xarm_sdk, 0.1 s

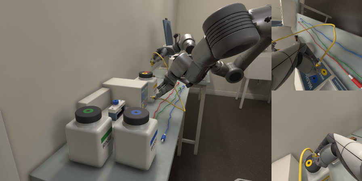R 734 -219 255, 55 53 -64, 70 -72 0, 4, tips 16 35 134, 17 62 135, 7 49 67, -11 47 60. L 663 22 114, 66 18 -73, 6 95 29, 4, tips 16 -37 134, 17 -64 136, 7 -49 67, -11 -47 60. Base. Camera 530 874 452, 26 -91 -33, -96 -28 0
right.set_servo_cartesian([734.0, -218.6, 255.3, 179.7, -50.1, 44.4])
right.set_gripper_position(33)
right.move_thumb(16.1, 35.5, 133.7)
right.move_index(17.4, 62.4, 135.3)
right.move_middle(7.4, 49.0, 67.2)
right.move_ring(-11.2, 47.4, 59.8)
left.set_servo_cartesian([662.6, 21.5, 114.0, 158.3, 38.0, 162.5])
left.set_gripper_position(30)
left.move_thumb(16.3, -36.6, 133.9)
left.move_index(16.9, -63.6, 135.6)
left.move_middle(7.2, -49.3, 67.0)
left.move_ring(-10.9, -47.0, 59.9)
base.move(0.0, 0.0, 0.0)

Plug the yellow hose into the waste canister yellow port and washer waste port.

right.set_servo_cartesian([738.6, -213.3, 252.9, 180.1, -50.2, 44.1])
right.set_gripper_position(0)
right.move_thumb(19.3, 53.5, 127.5)
right.move_index(20.1, 45.4, 129.0)
right.move_middle(7.3, 49.0, 67.4)
right.move_ring(-11.2, 47.3, 59.8)
left.set_servo_cartesian([665.0, 23.6, 107.6, 158.3, 38.0, 162.5])
left.set_gripper_position(0)
left.move_thumb(20.4, -55.2, 127.7)
left.move_index(19.7, -45.3, 128.5)
left.move_middle(7.1, -49.4, 67.2)
left.move_ring(-10.9, -47.0, 60.0)
